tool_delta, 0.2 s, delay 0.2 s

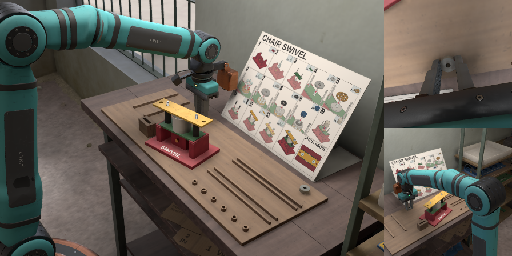R 33 723 1285, 0 100 0, -59 0 81, 23. Camera 757, 0 52 86, 100 0 0

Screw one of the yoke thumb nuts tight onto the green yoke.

R533463448500499428490
